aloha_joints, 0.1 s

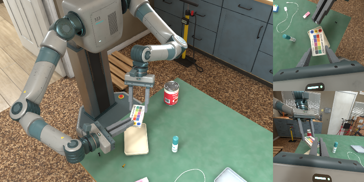R joints 34 60 -30 83 -35 74 -80, 605 -333 176, 16 98 -14, 99 -16 -5, 9. L joints 68 -5 -65 95 -124 96 27, 558 -228 138, 21 -35 -91, -86 -51 0, 59. Torso joints 662. Camera 1122 -782 1019, -51 50 -70, 73 68 -6
[1.188, -0.095, -1.127, 1.655, -2.170, 1.678, 0.464, 0.46, 0.597, 1.041, -0.518, 1.445, -0.619, 1.287, -1.395, 0.07, 0.662]

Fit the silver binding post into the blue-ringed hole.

[1.188, -0.095, -1.128, 1.658, -2.170, 1.676, 0.461, 0.39, 0.564, 0.944, -0.482, 1.394, -0.566, 1.301, -1.499, 0.00, 0.663]
